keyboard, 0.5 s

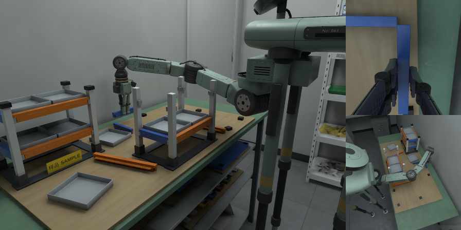R -258 377 1238, 0 100 0, -75 0 66, 15. Base. Camera 461, 0 31 95, 100 1 0

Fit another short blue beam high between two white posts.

> d66 r79 s53 e20 x7
